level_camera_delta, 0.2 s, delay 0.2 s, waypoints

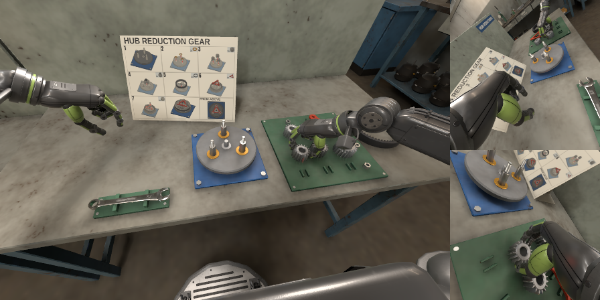R 252 454 378, 0 100 0, -72 0 69, 43, tips 15 18 124, 25 76 125, 5 76 125, -10 40 61, -21 39 55. L -293 317 342, 15 98 9, -86 17 -49, 17, tips 15 -24 124, 15 -69 125, 6 -44 75, -10 -40 66, -22 -39 60. Base. Head -9 50. Camera 489, 0 77 64, 100 0 0

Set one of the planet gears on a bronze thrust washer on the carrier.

R500483501499500501486t502519496i498491498m500489497r500501496l500500498 L500500500500500500501t500500500i500500500m500500501l501500500 B500500500
